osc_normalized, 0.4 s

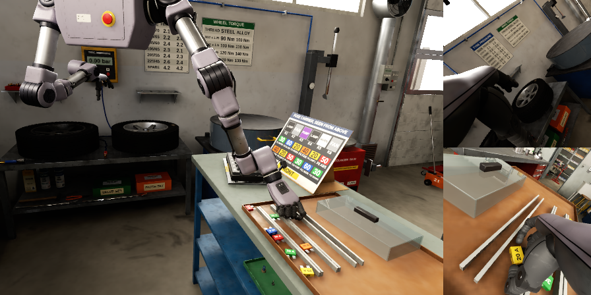R -102 -695 1, 13 -13 -98, -74 -67 -1, 24, tips 15 19 108, 23 74 109, 5 43 74, -11 40 66, -27 38 59. L 408 288 310, 47 8 -88, -88 10 -46, 96, tips 15 12 123, 26 -105 124, 5 -106 125, -16 -106 122, -40 -102 103. Base. Camera -1001 -590 508, 94 15 -29, 18 -98 5

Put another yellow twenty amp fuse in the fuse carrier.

[0.000, 0.000, 0.000, 0.000, 0.000, 0.000, 0.65, -0.002, 0.040, 0.002, -0.004, -0.030, 0.005, 0.000, 0.000, 0.000, 0.000, 0.000, 0.000, 0.000, 0.000, 0.000, 0.000, 0.000, 0.000, 0.000, 0.000, 0.000, -1.00, 0.000, 0.000, 0.000, 0.000, 0.000, 0.000, 0.000, 0.000, 0.000, 0.000, 0.000, 0.000, 0.000, 0.000, 0.000, 0.000, 0.000, 0.000]
